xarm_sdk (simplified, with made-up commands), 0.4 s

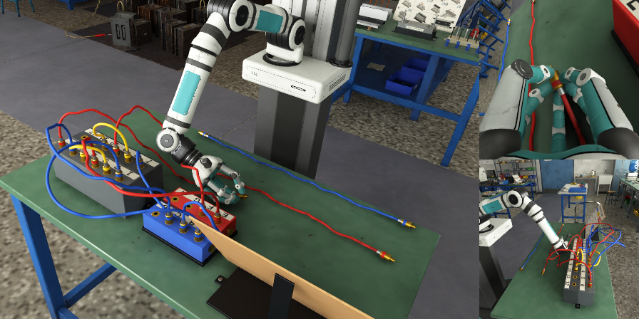R 612 188 34, -12 88 -45, 7 -45 -89, 22, tips 0 -25 146, 13 -4 146, 9 12 147, -11 14 146, -17 -6 147. Base. Camera 1390 678 798, -70 -44 -57, -57 82 6
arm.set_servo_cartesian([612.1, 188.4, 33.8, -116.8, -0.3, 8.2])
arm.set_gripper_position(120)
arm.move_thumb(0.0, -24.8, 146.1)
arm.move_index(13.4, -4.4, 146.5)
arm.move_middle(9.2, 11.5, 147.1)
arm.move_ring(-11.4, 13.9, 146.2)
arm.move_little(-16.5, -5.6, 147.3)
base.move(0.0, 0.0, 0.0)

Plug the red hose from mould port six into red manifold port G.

arm.set_servo_cartesian([611.8, 187.7, 37.2, -112.0, -0.3, 8.2])
arm.set_gripper_position(38)
arm.move_thumb(0.0, -24.5, 146.0)
arm.move_index(10.3, -3.5, 145.3)
arm.move_middle(6.0, 8.6, 144.7)
arm.move_ring(-9.6, 13.0, 145.2)
arm.move_little(-12.9, -4.2, 145.3)
base.move(-0.1, -0.2, 0.0)
